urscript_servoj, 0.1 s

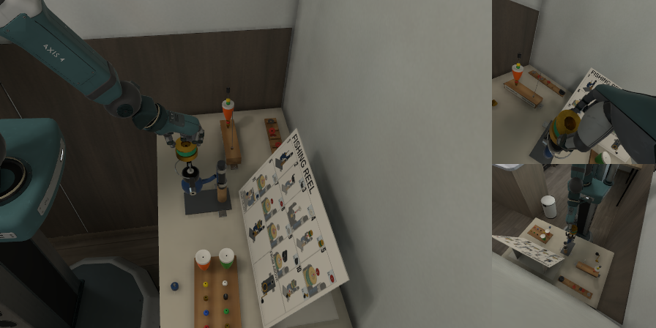R joints -18 9 142 -9 18, 447 150 256, -1 19 -98, 100 7 0, 31, tips 15 15 124, 14 77 125, 7 45 62. Torso joints 737. Base. Camera 529 -512 973, 7 63 -77, 100 -7 4
servoj([-0.3109, 0.1505, 2.4857, -0.1608, 0.3072])
rq_move(172)
set_thumb([0.015, 0.015, 0.124])
set_index([0.014, 0.077, 0.125])
set_middle([0.007, 0.045, 0.062])
set_torso([0.737])
set_base([0.000, 0.000, 0.0000])

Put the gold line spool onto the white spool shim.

servoj([-0.2741, 0.1778, 2.4850, -0.1808, 0.2839])
rq_move(212)
set_thumb([0.017, 0.042, 0.119])
set_index([0.018, 0.050, 0.119])
set_base([0.000, 0.000, -0.0006])
